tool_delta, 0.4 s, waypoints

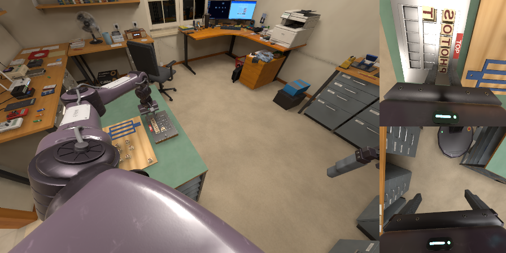R 370 281 68, 0 100 0, -82 0 58, 110. L -251 612 579, 0 100 0, -88 0 -47, 28. Base. Head 35 50. Camera 661, 0 77 64, 100 0 0

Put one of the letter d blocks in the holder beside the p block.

R500500500500500500500 L506511465500499512498 B500500500 E500500
